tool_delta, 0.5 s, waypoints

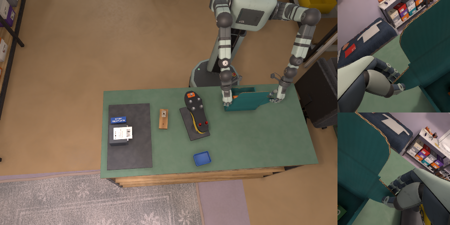R 436 1311 631, 26 96 13, 2 13 -99, 13, tips 13 24 105, 18 49 106, 4 50 106, -10 50 102. L 705 1305 652, -28 96 9, -12 -12 98, 11, tips 13 -25 105, 18 -49 106, 4 -48 106, -11 -51 102. Base. Camera 1492, 4 92 38, 100 -5 0

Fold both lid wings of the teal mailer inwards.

R498494503496504519487t500510500i500492499m500493500r500492500 L499505503505503482489t500490498i500509499m500506500r500511500 B500500500
